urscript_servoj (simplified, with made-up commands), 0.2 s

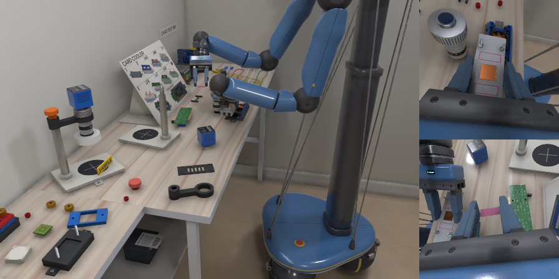R joints -5 21 94 52 -104 111, 537 -2 154, -4 77 -64, 100 5 0, 35. L joints -4 3 103 53 -106 98, 414 19 70, -16 -76 -63, -98 20 0, 52. Torso joints 706. Base. Camera 387 1491 646, 7 -89 -45, -100 -7 -2
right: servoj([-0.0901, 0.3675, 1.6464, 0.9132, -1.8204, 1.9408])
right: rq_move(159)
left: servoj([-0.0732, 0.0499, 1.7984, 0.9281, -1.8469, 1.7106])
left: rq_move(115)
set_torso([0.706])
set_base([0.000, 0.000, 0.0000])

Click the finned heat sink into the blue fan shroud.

right: servoj([-0.0900, 0.3665, 1.6487, 0.9136, -1.8210, 1.9415])
right: rq_move(167)
left: servoj([-0.1067, 0.0342, 1.8146, 0.9243, -1.8212, 1.7307])
left: rq_move(142)
